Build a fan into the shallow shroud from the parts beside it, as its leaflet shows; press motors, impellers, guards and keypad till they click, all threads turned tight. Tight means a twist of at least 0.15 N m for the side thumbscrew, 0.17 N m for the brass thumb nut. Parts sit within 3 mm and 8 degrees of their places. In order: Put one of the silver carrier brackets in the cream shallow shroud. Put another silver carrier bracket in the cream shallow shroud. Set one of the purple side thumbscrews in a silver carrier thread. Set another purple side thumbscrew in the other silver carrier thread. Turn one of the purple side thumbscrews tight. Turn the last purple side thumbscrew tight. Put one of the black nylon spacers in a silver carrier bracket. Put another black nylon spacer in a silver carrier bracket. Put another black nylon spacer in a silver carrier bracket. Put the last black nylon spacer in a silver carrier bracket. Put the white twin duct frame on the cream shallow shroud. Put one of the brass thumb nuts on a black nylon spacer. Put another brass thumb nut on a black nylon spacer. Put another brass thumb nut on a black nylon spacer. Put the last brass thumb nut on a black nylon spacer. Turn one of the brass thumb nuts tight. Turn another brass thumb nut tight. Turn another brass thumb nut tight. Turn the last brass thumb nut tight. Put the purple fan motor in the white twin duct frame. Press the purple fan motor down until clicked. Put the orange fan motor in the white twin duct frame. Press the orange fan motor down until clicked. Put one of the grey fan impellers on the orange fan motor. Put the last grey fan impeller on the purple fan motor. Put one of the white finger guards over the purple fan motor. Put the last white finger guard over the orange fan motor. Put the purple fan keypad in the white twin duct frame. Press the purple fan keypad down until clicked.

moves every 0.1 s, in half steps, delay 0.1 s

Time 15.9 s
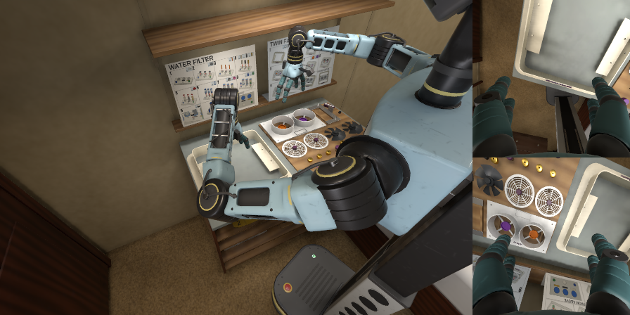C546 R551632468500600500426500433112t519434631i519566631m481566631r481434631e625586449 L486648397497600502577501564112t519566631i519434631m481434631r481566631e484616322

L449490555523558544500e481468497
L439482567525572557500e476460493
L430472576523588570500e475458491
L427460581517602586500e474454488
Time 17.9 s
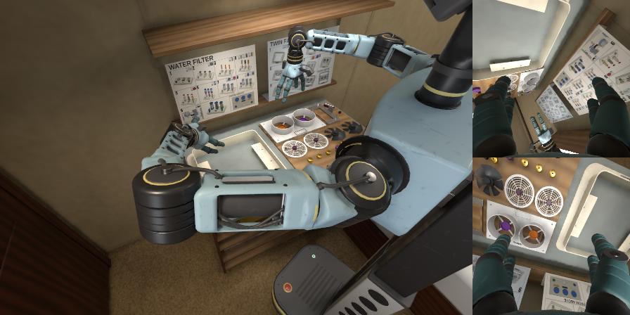C546 R551632468500600500426500433112t519434631i519566631m481566631r481434631e625586449 L462634402521564574439450561112t519566631i519434631m481434631r481566631e472570293

L407468318436542535500
L415464321437532526500
L426460329442524519500
L442460342446518512500
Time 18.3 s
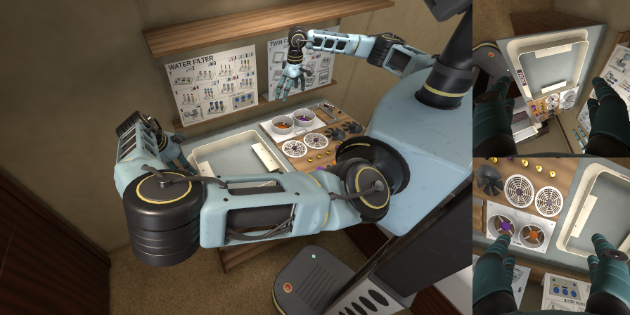C546 R551632468500600500426500433112t519434631i519566631m481566631r481434631e625586449 L447629372520589541469466589112t519566631i519434631m481434631r481566631e474565284

L456460360454512508500e509482482
L467464383461508505500e508482488
L477468408469504503500
L486476433477502502500
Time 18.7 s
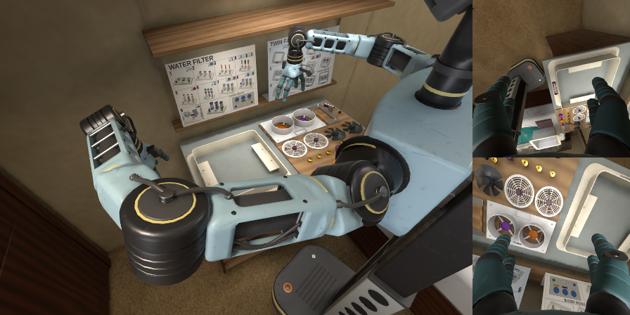C546 R551632468500600500426500433112t519434631i519566631m481566631r481434631e625586449 L438623347517597514478490597112t519566631i519434631m481434631r481566631e476563279

L493484460486502500500
hold
hold
hold
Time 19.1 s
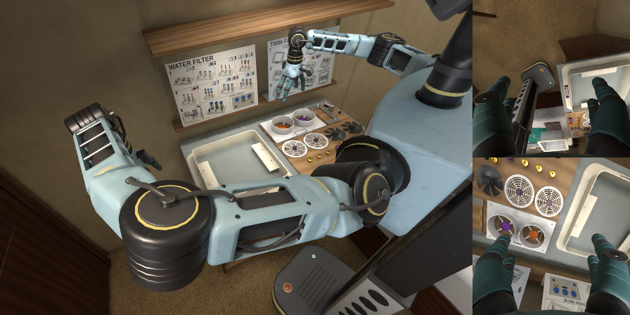C546 R551632468500600500426500433112t519434631i519566631m481566631r481434631e625586449 L436620338517598505479499598112t519566631i519434631m481434631r481566631e477562278

hold
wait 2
L507498497
hold
hold
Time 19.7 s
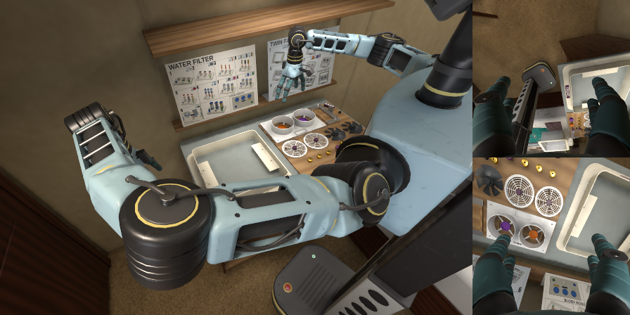C546 R551632468500600500426500433112t519434631i519566631m481566631r481434631e625586449 L436620338517598504479500598112t519566631i519434631m481434631r481566631e477562278

hold
hold
R503504499 L504502498
R503512499e497514501 L504510498e498510506
R504526498e497528501 L504524498e498522506
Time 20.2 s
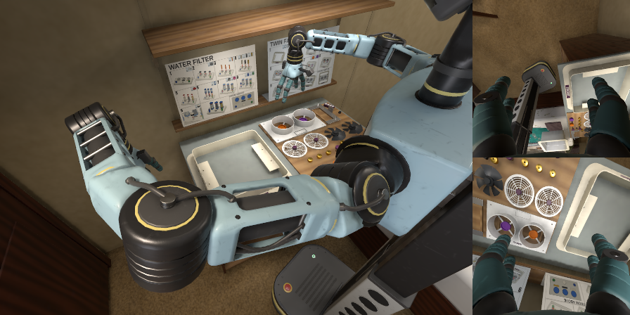C546 R551632468500600500426500433112t519434631i519566631m481566631r481434631e625586449 L436620338517598504479500598112t519566631i519434631m481434631r481566631e477562277

R504540498e497542501 L503538499e498538506
R503552499e497550501 L503550499e498546506
R503564499e497558501 L503562499e498554506
R503564499e497560501 L503564499e498558506
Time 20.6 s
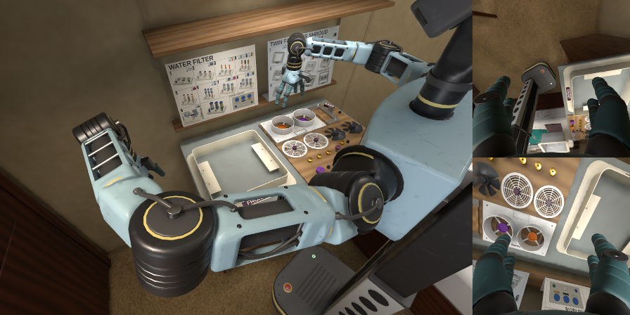C546 R551639468500600500426500433112t519434631i519566631m481566631r481434631e625592449 L436628338517598504479500598112t519566631i519434631m481434631r481566631e477568278

R503562499e497560501 L503562499e497560505
R503556499e496558499 L503556499e498556503
R503548499e496552499 L503548499e499550504
R503550499e496552499 L503550499e499550504
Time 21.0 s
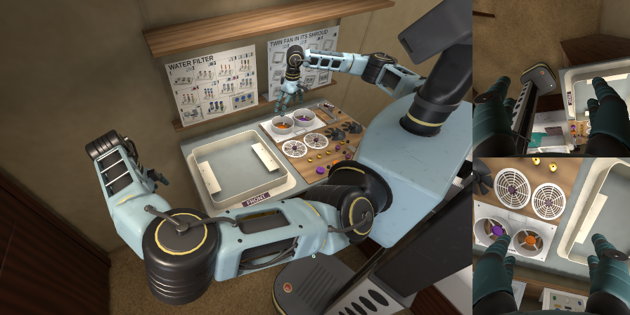C546 R551650468500600500426500433112t519434631i519566631m481566631r481434631e625602449 L436638338517598504479500598112t519566631i519434631m481434631r481566631e477578278

R503550499e497552501 L504548498e499550504
R503552499e497554501 L504550498e499552504
R503554499e497558501 L503554499e499554504
R504554498e497558501 L503554499e498556506
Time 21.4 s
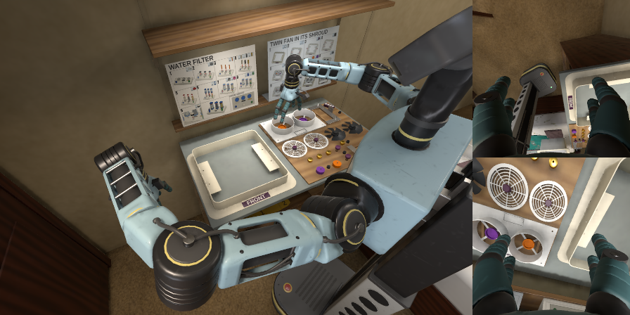C546 R551659468500600500426500433112t519434631i519566631m481566631r481434631e625611449 L436647338517598504479500598112t519566631i519434631m481434631r481566631e477587277

R503558499e497560501 L503558499e497558505
R503554499e496556499 L503554499e498554503
R501550498e496550499 L503550499e498550503
R501544498e497546501 L503542499e499544504
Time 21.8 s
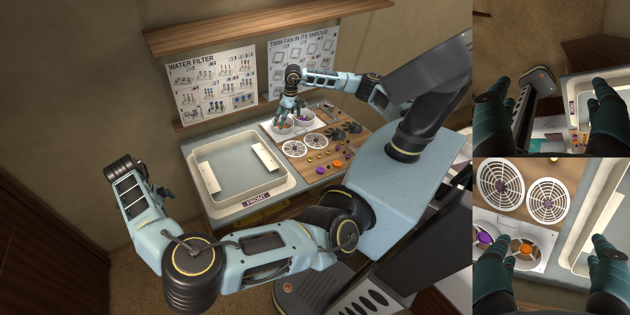C546 R551668468500600500426500433112t519434631i519566631m481566631r481434631e625620449 L436657338517598504479500598112t519566631i519434631m481434631r481566631e477596278

R504546498e497548501 L504544498e499546504
R503546499e497550501 L504544498e499548504
R503540499e496548499 L503538499e499548504
R503526499e496536499 L503526499e499536504
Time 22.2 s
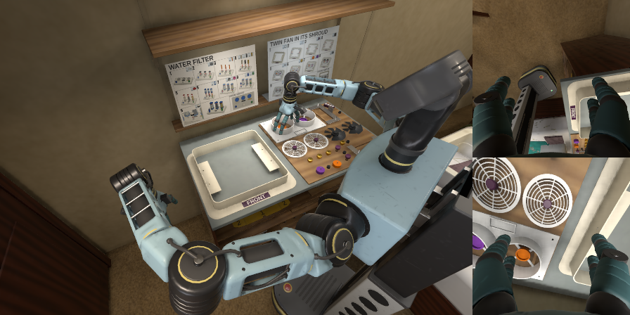C546 R551676468500600500426500433112t519434631i519566631m481566631r481434631e625629449 L436664338517598504479500598112t519566631i519434631m481434631r481566631e477604278

R503512499
hold
hold
R522502510t500502500i500498500m500498500r500502500 Lt500498500i500502500m500502500r500498500
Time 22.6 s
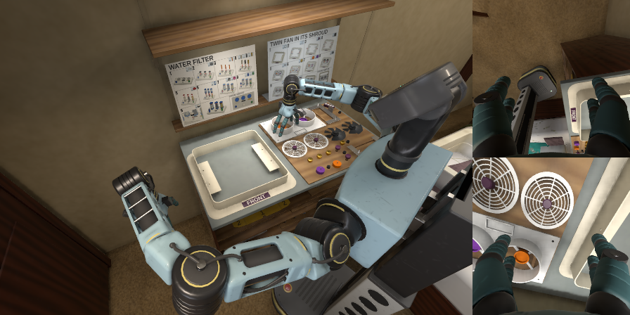C546 R551678468500600500426500433112t519434631i519566631m481566631r481434631e625633449 L436667338517598504479500598112t519566631i519434631m481434631r481566631e477609277

R545502523500502500500t500512500i500488500m500488500r500512500 Lt500488500i500512500m500512500r500488500
R577502539500504500500 Lt500488500i500512500m500512500r500488500
R602502553500508500500t500511500i500489500m500489500r500511500 Lt500489500i500511500m500511500r500489500
R623502564500512500500t500511499i500490499m500490499r500510499 Lt500489500i500511500m500511500r500489500
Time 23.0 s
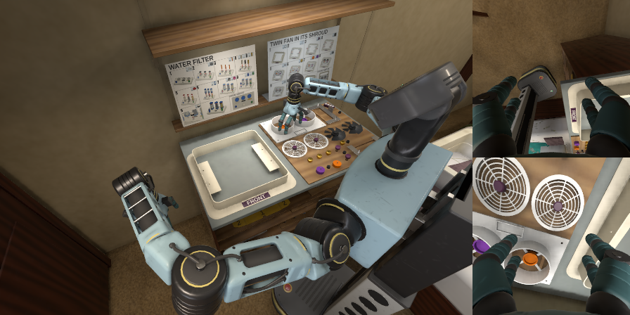C546 R559679473500600500425500434094t519445631i519555632m481555632r481445632e630633449 L436667338517598504479500598094t519555631i519444631m481444631r481556631e477609277

R632504568500514500500t500511500i500489500m500489500r500511500 Lt500489500i500511500m500511500r500489500
R637504572500518500500t500511500i500489500m500489500r500511500 Lt500489500i500511500m500511500r500489500
R637506572500520500500t500512500i500488500m500488500r500512500 Lt500489500i500511500m500511500r500489500
R637506572501522498500t500512500i500489500m500489500r500511500 Lt500489500i500511500m500511500r500489500
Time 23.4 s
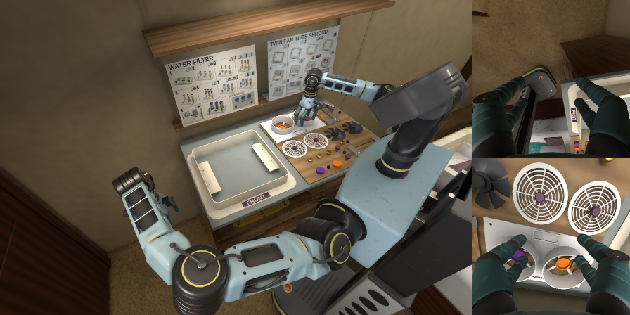C546 R581679485500600500420500441069t519459631i519543631m481543631r481457631e645632446 L436667338517598504479500598069t519542631i519456632m481456632r481543632e477609278

R637506572501522498500t500512500i500489500m500489500r500511500 Lt500489500i500511500m500511500r500489500
R637508572501524498500t500512500i500488500m500488500r500512500 Lt500488500i500511500m500511500r500489500
R637510572501524498500t500512500i500488500m500488500r500512500 Lt500495500i500511500m500511500r500489500
R637512572501522498500t500512500i500487500m500487500r500513500 Lt500495499i500506499m500506499r500494499
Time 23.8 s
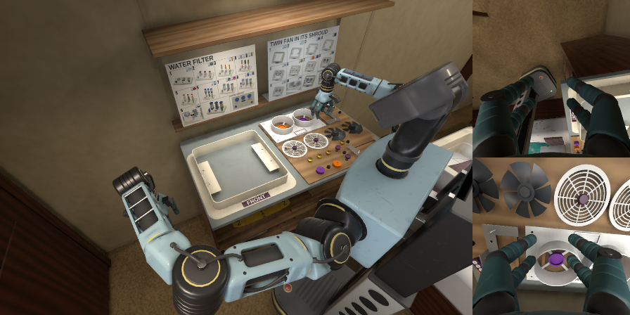C546 R603681497500600499412499452040t519474631i519530632m481530632r481470632e656631442 L436667338517598504479500598042t519528632i519469632m481469632r481531632e477609278

R634514569501522498500t500506500i500488500m500488500r500512500 L501500498i500502499m500502499r500498499
R624516566503518499500t500504500i500494500m500494500r500506500 Lt500491498i500510497m500510497r500490497
R613518558503514499500i500498499m500498499r500502499 Lt500499500i500501500m500501500r500499500
R593516547503510499500t500508497i500490496m500490496r500510496 Lt500493498i500513497m500513497r500487497
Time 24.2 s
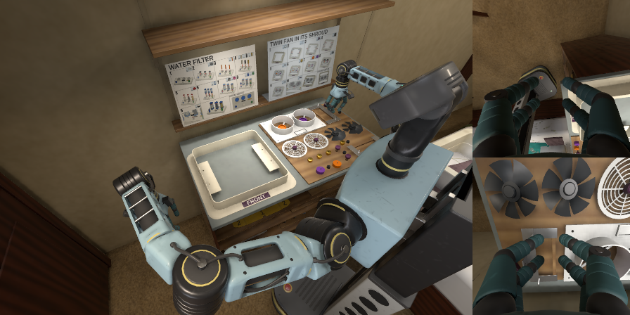C546 R625683509499600499407499463020t519483631i519519632m481519632r481481632e659631441 L436667338517598504479500598028t519521630i519477630m481477630r481523630e477609278

R574514537501506498500t500501499i500498499m500498499r500502499 Lt500504501i500498501m500498501r500502501
R543510521t500505498i500490497m500490497r500510497
R519504510t500497502i500502502m500502502r500498502
hold
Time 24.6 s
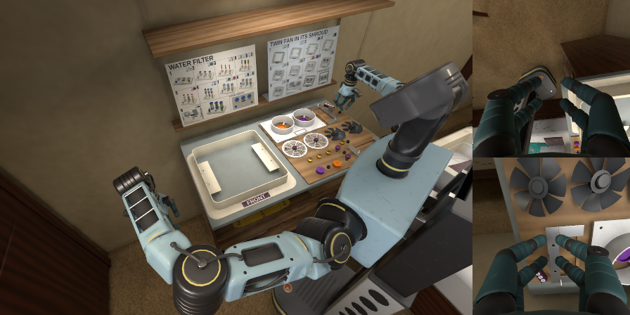C546 R637686516499600500406499466009t519487630i519512629m481512629r481488629e657632442 L436667338517598504479500598030t519524631i519478631m481478631r481522631e477609278

Rt500497501
hold
Ri500501500m500501500r500499500
hold
hold
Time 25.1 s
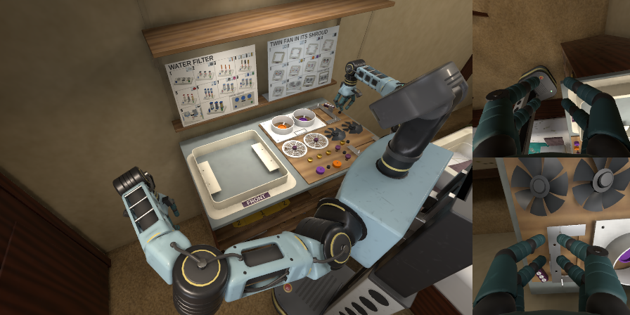C546 R637686516500600500406500466016t519484631i519516631m481516631r481484631e657632442 L436667338517598504479500598033t519525631i519476631m481476631r481524631e477609278

L499500497
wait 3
B501499501
B504491505
B511478512
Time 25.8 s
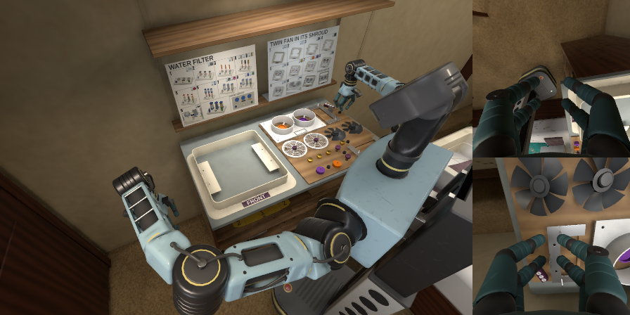C546 R637686516500600500406500466016t519484631i519516631m481516631r481484631e657632442 L436667338517598504479500598033t519525631i519476631m481476631r481524631e477609278

B518465519
B520462521
B516468517
B509483509
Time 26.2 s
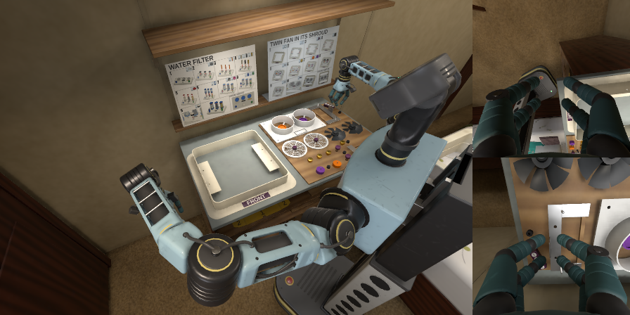C546 R633686530500600500408500461016t519484631i519516631m481516631r481484631e656632457 L440667343517598505475500597033t519525631i519476631m481476631r481524631e484609285

R499486484
hold
hold
hold
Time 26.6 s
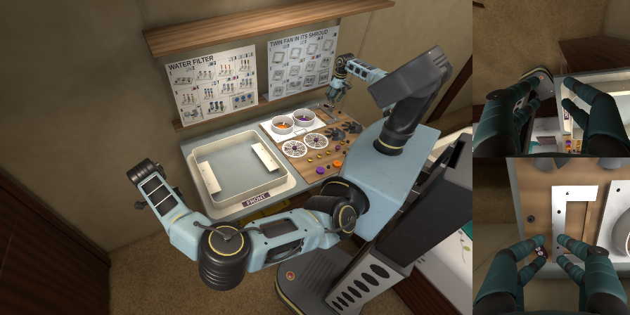C546 R631685535500600500408500460016t519484631i519516631m481516631r481484631e657632462 L442667344517598505473499596033t519525631i519476631m481476631r481524631e487609287

hold
hold
hold
hold
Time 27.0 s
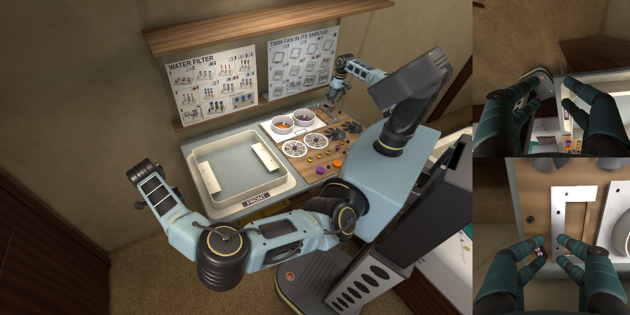C546 R632686536500600500408500460016t519484631i519516631m481516631r481484631e656632463 L442667346517598505473500596033t519525631i519476631m481476631r481524631e487609288

hold
hold
hold
R501516498
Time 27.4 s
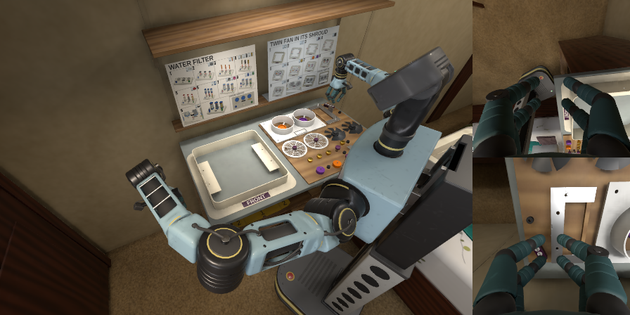C546 R631685535500600500408500460016t519484631i519516631m481516631r481484631e656632463 L442667345517598505473500596033t519525631i519476631m481476631r481524631e487609288

R500534497
R500552497
R498558499t500504500i500495500m500495500r500505500
R500552500
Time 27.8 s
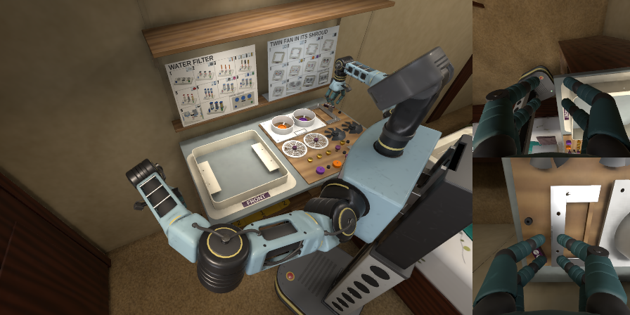C546 R631690535500600500408500460016t519484631i519516631m481516631r481484631e656633463 L442667345517598505473500596033t519525631i519476631m481476631r481524631e487609288

R501540498t500504500i500495500m500495500r500505500
R501522498t500505500i500495500m500495500r500505500
Ri500495500m500495500r500505500
Rt500505500i500495500m500495500r500505500
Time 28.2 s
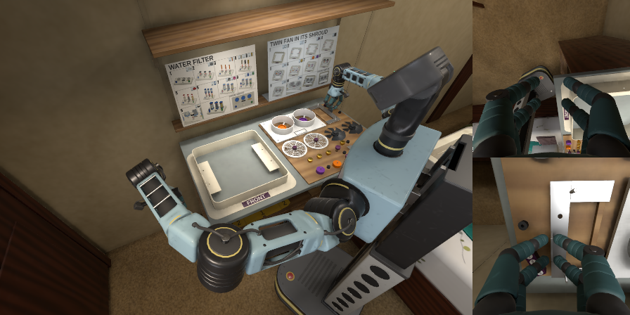C546 R631698536500600500408500460005t519489631i519510631m481510631r481490631e655635463 L442667345517598505473500596033t519525631i519476631m481476631r481524631e487609288

Rt500505500i500497500m500497500r500505500
Rt500506497i500490495m500490495r500511495
Rt500518489i500471481m500471481r500529481
Rt500528479i500458463m500458463r500541463
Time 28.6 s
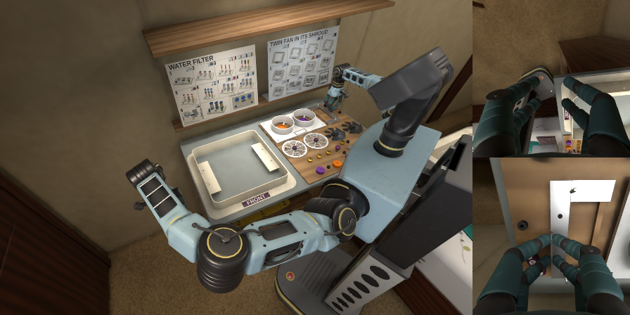C546 R631698535500600500408500460000t519493631i519508632m481508632r481493632e655635463 L442667345517598505473500596033t519525631i519476631m481476631r481524631e487609288

Rt500530477i500457458m500456458r500543458
Rt500529478i500457459m500457459r500542459
Rt500528479
hold
R501488496
R501464496
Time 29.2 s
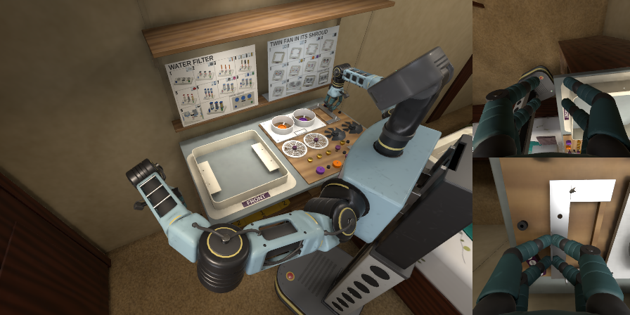C546 R631698536500600500408500460000t519495629i519506630m481507631r481495630e655635463 L442667345517598505473500596033t519525631i519476631m481476631r481524631e487609288

R492436484
R479412462
R463404429
R448412400
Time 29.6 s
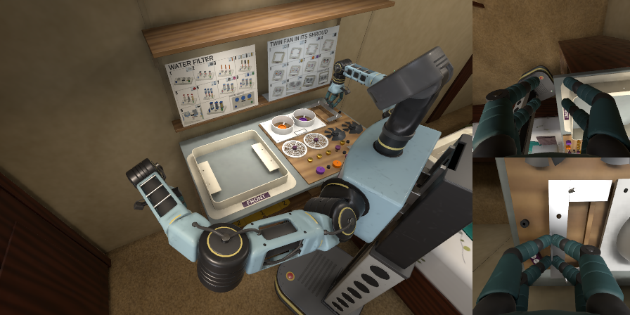C546 R630690534500600500408500460000t519495629i519506631m481507631r481495630e658633462 L442667345517598505473500596033t519525631i519476631m481476631r481524631e487609288

R434430378
R427450365
R423464359
R423476357
